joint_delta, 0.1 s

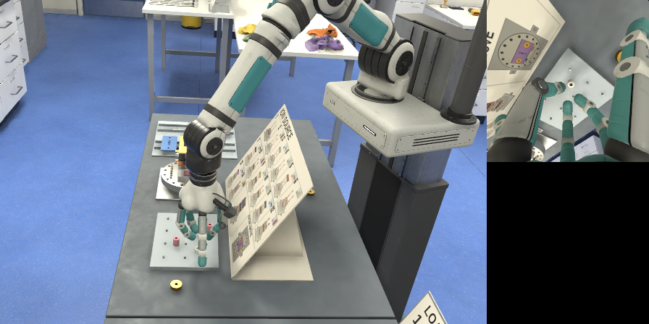R joints -17 51 91 0 39 50, 618 167 68, 0 0 -100, 83 -55 0, 23, tips 0 -20 147, 111 -36 131, 11 16 146, -12 16 146, -112 -37 130. Torso joints 803. Base. Camera 911 1026 793, -35 -79 -50, -93 37 8

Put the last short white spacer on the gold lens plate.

R500515487499499506501t500500500i502499498m500500500r500501500l501500500 B500500500
